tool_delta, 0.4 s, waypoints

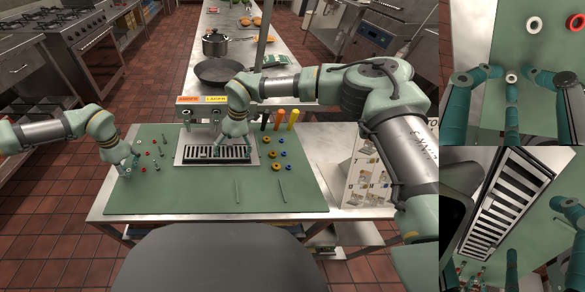R 44 499 438, -7 100 -3, 3 -3 -100, 109, tips 0 -62 147, 54 31 147, -54 31 147. L -342 556 380, 0 100 1, 70 0 71, 28, tips 0 22 146, 19 -11 147, -19 -11 147. Base. Head 0 48. Camera 1383, 0 75 67, 100 0 0

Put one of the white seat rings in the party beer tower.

R500502490500500500484t500511500i490494500m510494500 L500500502500500499491t500495500i496503500m503503500 B500500500
